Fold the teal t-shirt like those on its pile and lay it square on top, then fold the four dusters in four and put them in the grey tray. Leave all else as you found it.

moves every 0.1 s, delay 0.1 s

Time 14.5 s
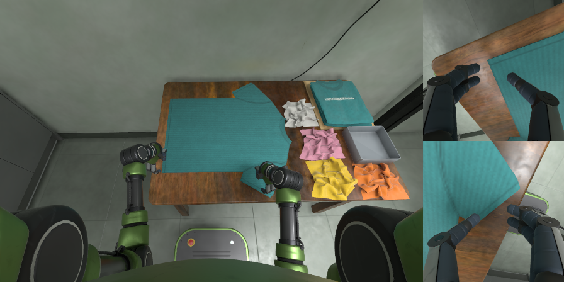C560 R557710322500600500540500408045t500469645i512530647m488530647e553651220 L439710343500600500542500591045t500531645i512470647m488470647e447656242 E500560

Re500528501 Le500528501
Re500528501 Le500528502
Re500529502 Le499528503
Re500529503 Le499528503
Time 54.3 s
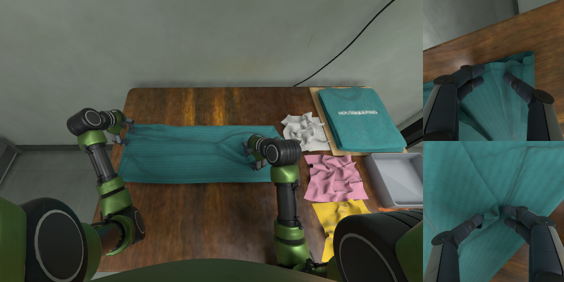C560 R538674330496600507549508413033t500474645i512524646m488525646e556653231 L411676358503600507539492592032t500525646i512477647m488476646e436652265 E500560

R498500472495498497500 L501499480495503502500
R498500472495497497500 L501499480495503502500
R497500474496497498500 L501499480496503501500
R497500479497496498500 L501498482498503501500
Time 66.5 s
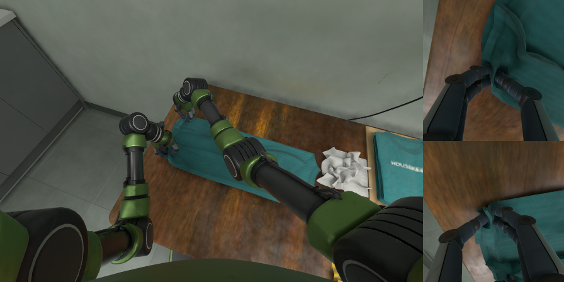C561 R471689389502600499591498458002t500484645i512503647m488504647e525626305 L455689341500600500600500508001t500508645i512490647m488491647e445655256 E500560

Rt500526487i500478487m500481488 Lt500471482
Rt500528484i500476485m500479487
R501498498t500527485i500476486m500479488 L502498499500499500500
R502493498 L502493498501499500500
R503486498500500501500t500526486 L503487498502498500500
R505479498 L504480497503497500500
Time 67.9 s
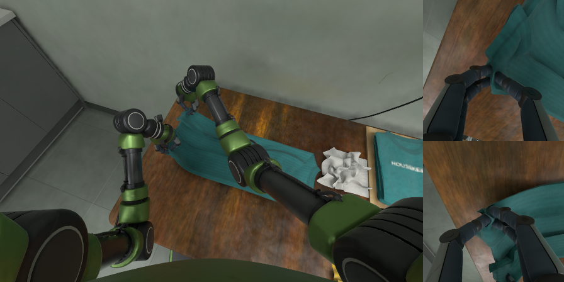C561 R478671386500600500591500458000t500487643i512501646m488503646e530630301 L460671338501600508598497518000t500508645i512490647m488491647e446655253 E500560

R518472492 L518473492503495499500
R520473492 L519474491503495499500
R522474491 L521475490503495499500
R524476490 L523475489503496499500
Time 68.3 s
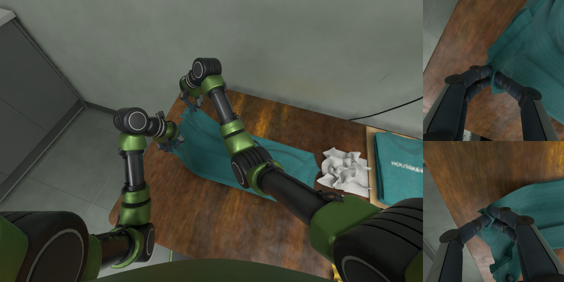C561 R483662384500600500591500458000t500487643i512501646m488503646e533632301 L466662336502599511597496523000t500508645i512490647m488491647e447655253 E500560

R526477489 L526476489503496499500
R528477489 L527477488503496498500
R527479490 L527480489502496498500
R525482490 L524483489502496499500
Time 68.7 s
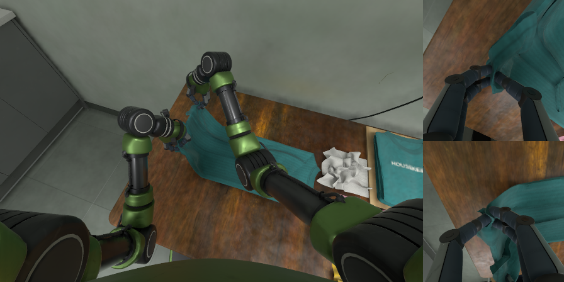C561 R491655381500600500591500458000t500487643i512501646m488503646e536634300 L473655333502599515596494527000t500508645i512490647m488491647e448655253 E500560

R521486491 L521486491502497499500
R518489493 L517489492
R512493495 L512492495501499499500
R507496497 L506496497
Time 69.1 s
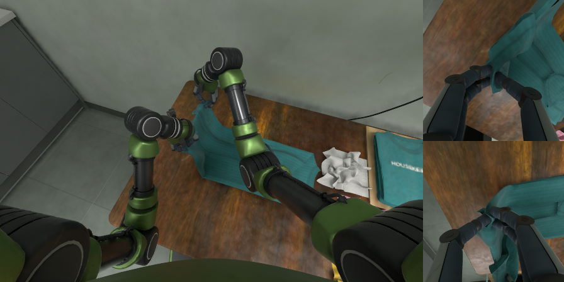C561 R498651379500600500591500458000t500487643i512501646m488503646e538635299 L480651330503599516595492530000t500508645i512490647m488491647e449655253 E500560

hold
hold
hold
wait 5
B498495500
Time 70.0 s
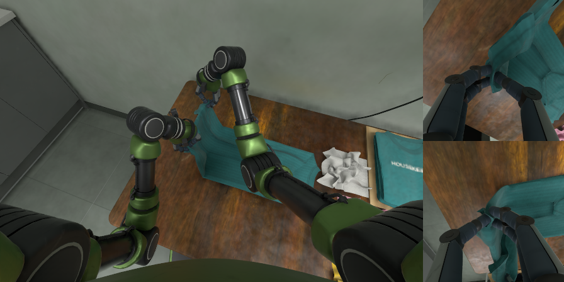C561 R499650378500600500591500458000t500487643i512501646m488503646e539635299 L481650330503599517595492530000t500508645i512490647m488491647e449655253 E500560

B495486500
L502499498 B491474500
B487464500
B483454500
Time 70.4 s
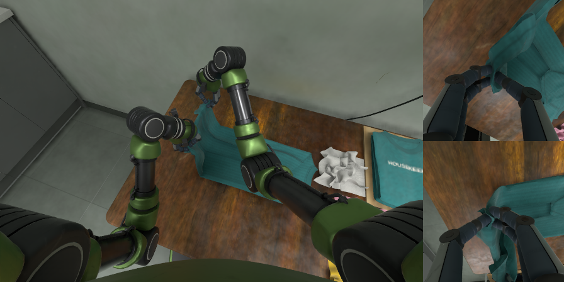C561 R500649381501600500591499458000t500487643i512501646m488503646e543635300 L482650332504599516595491530000t500508645i512490647m488491647e453654255 E500560

B480447500
B478441500
B476437499
B476435499
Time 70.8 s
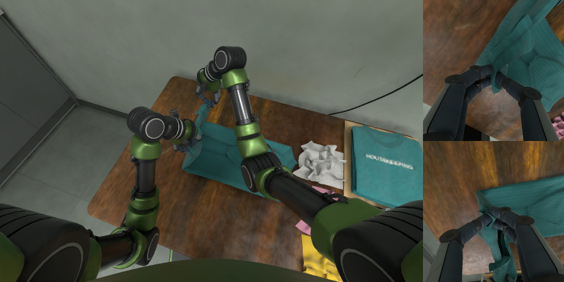C560 R507650378500600500591500458000t500487643i512501646m488503646e550635297 L489650329503599517595492530000t500508645i512490647m488491647e460655251 E500560

B476435499
B477437500
B478441500
B480447500
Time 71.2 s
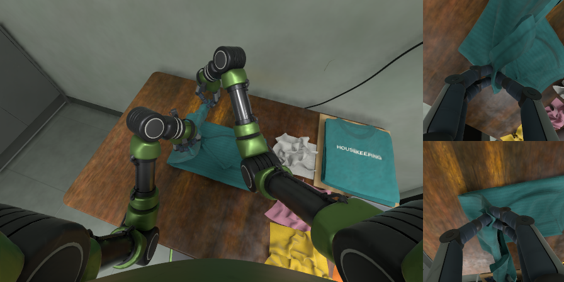C561 R500649379500600500590500457000t500487643i512501646m488503646e539635299 L482650331503599517595492529000t500508645i512490647m488491647e449655255 E500560

B483455500
B487464500
B491474500
B495485500
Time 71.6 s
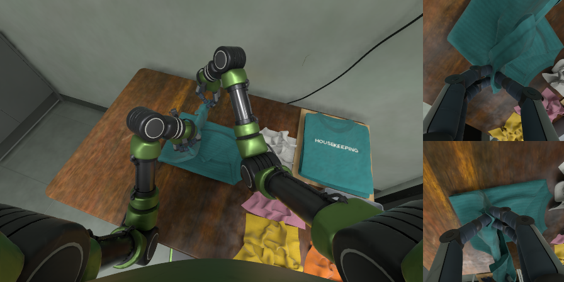C560 R501649379500600500591500458000t500487643i512501646m488503646e540634300 L483649331503599517595492530000t500508645i512490647m488491647e451654254 E500560

hold
hold
hold
hold
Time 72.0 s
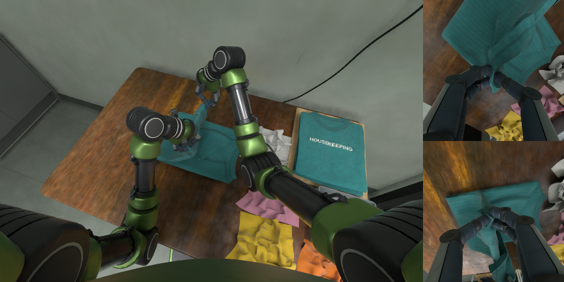C560 R495650381500600500591500458000t500487643i512501646m488503646e535636302 L477651333503599517595492530000t500508645i512490647m488491647e445655256 E500560

hold
hold
hold
hold
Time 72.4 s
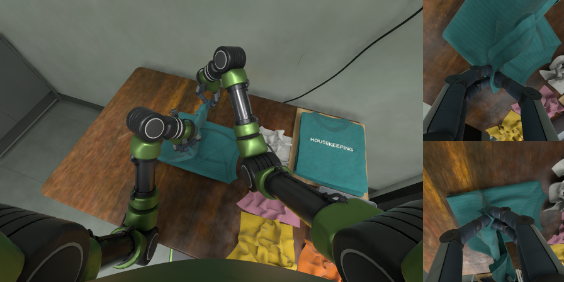C560 R497650381500600500591500458000t500487643i512501646m488503646e536636301 L479650332503599517595492530000t500508645i512490647m488491647e447655256 E500560

hold
hold
hold
R504501498 L504502498
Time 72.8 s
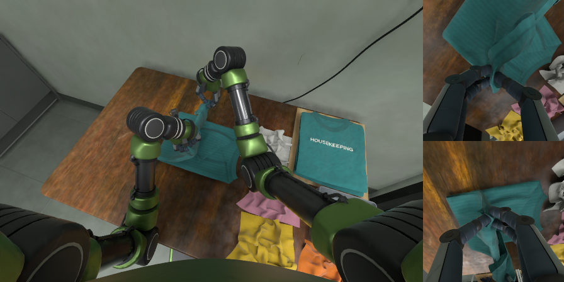C560 R497650381500600500591500458000t500487643i512501646m488503646e536636301 L479650332503599517595492530000t500508645i512490647m488491647e447655256 E500560

R508504496 L508504496499501500500
R512508494 L512508494498502500500
R516511493 L516511493497503501500
R520515492 L520515492496503501500
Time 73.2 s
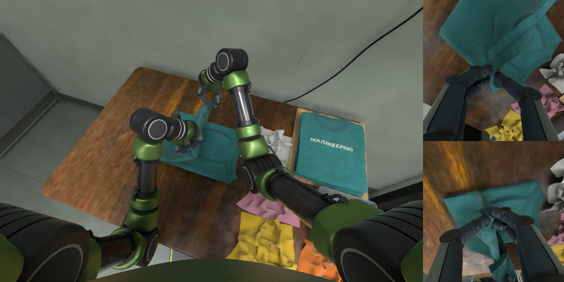C560 R500653380500600500591500458000t500487643i512501646m488503646e538637299 L482653331503599515595493529000t500508645i512490647m488491647e447656255 E500560

R523517491 L523518492496504501500
R524521490 L524520491496504501500
R524522490 L524522491496505501500
R524523490 L523523491496505500500
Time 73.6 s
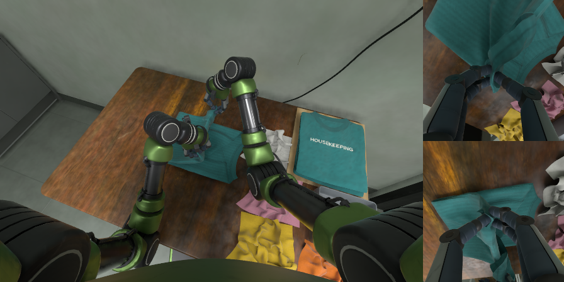C560 R506658378500600500591500458000t500487643i512501646m488503646e541640296 L488658329502599511597495525000t500508645i512490647m488491647e447656254 E500560

R523524491 L523524491496505500500
R522524491 L522524491496505501500
R521525492 L521525492496506501500
R520526492 L520526492497506501500
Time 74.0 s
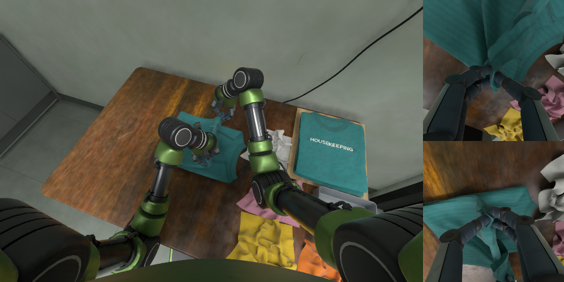C560 R513665375500600500591500458000t500487643i512501646m488503646e545644291 L495666326502600506598497520000t500508645i512490647m488491647e447656252 E500560

R519527492 L519527493497506501500
R518528492 L519527493497506501500
R517527492 L517527493497506501500
R515526493 L515526494498505500500
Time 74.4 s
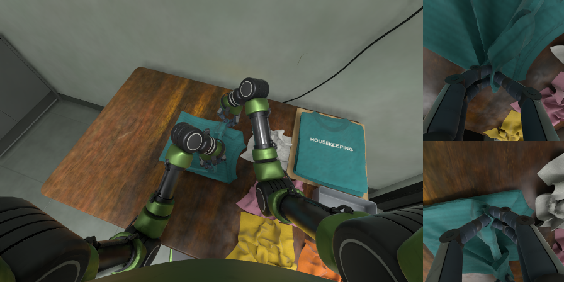C560 R520675373500600500591500458000t500487643i512501646m488503646e548647284 L502675324501600502599499513000t500508645i512490647m488491647e447656251 E500560

R513523494 L513523495498504500500
R510519495 L510520495499504500500
R508515496 L508515497
R505509498 L505510497500502500500
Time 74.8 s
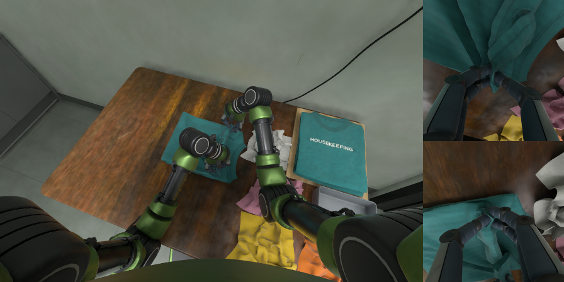C560 R523682371500600500591500458000t500487643i512501646m488503646e550649282 L505682323500600500600500509000t500508645i512490647m488491647e447656251 E500560

hold
hold
hold
hold
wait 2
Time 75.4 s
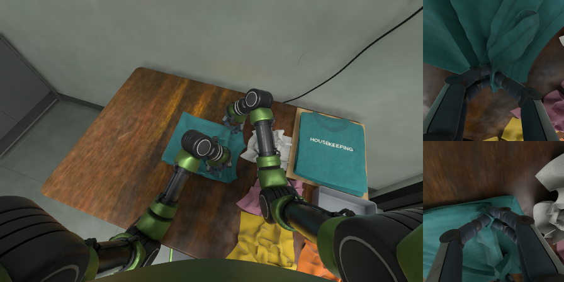C560 R524683371500600500591500458000t500487643i512501646m488503646e550649281 L506683323500600500600500508000t500508645i512490646m488491647e447656251 E500560

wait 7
R500500499t500523488i500480488m500481489 L500500499t500473483i500521489m500523488
R501501499t500514494i500492494m500492495 L501501499t500485491i500512494m500513493
Rt500498500i500511499m500509499 Lt500504498i500496499m500496498
R501502498t500489502i500520500m500519501 L501502499t500515500i500487500m500486499
R501502498t500487503i500522501m500520501 L501501499t500517501i500485501m500485500
R502502498t500488502i500517501 L502502498t500515501m500487501
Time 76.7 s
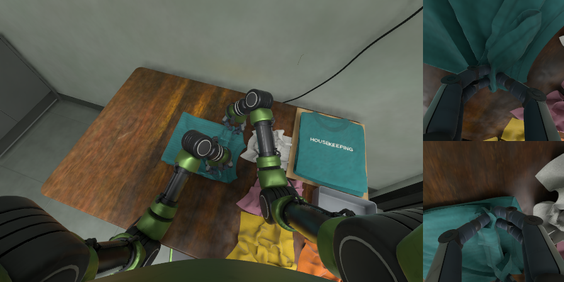C560 R524684371500600500591500458014t500483644i512513646m488514646e550649280 L506684323500600500600500508014t500516644i512485646m488485646e447656251 E500560

R505501498t500495501i500507500m500506500 L505501496t500505501i500495501m500495501
R509500496t500499500i500501500m500501500 L509501494i500499500
R513499494 L515500492
R517499493t500501500 L520500489t500499500
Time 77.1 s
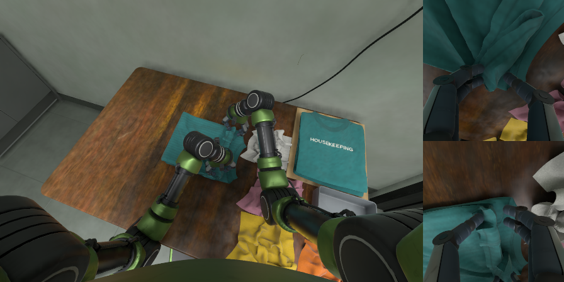C560 R526685370500600500591500458032t500475645i512524646m488524646e551650280 L508685322500600500600500508031t500525646i512477647m488476647e447656250 E500560

R521498492 L524500487
R523499491 L526501486
R522499491 L525501486
R520499491 L523500487
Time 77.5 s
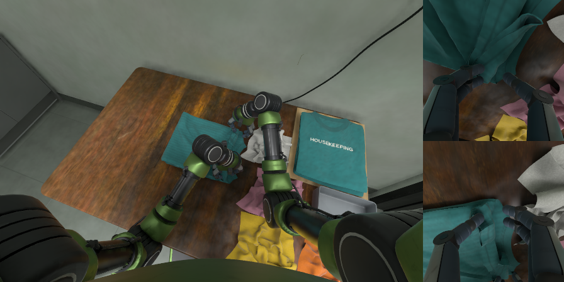C560 R532684368500600500591500458030t500476645i512523647m488523646e552651277 L515685318500600500600500508031t500524646i512477647m488476647e448656251 E500560

R516498493 L519500489
R512498494 L515499492
R509496496500500500500 L510498494
R506493497 L507495496
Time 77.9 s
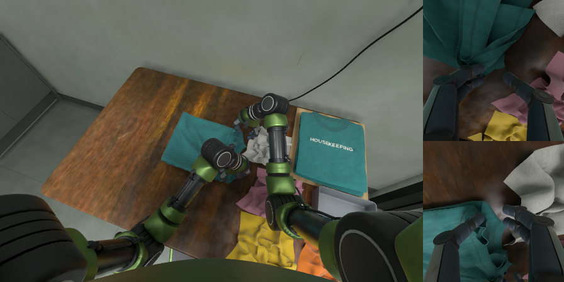C560 R537684366500600500591500458030t500476645i512523647m488523646e554651275 L521685315500600500600500508030t500524646i512477647m488476647e449656252 E500560

R505488498 L504490497
R504484499 L503484498
R503479499 L502478498
R503475499 L502474499
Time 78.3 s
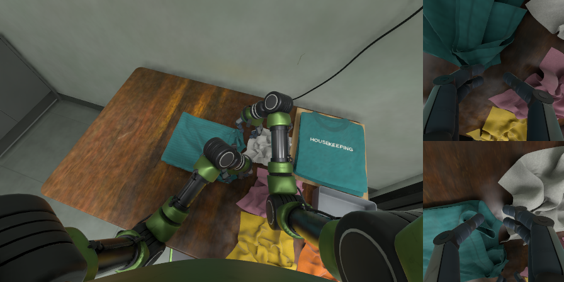C560 R539680366500600500591500458030t500476645i512523647m488523646e555651276 L523681314500600500600500508030t500524646i512477647m488477647e451656253 E500560

R502474499 L501472499
R502474500 L501472499
R501478500 L500475499
R500482500 L499480498
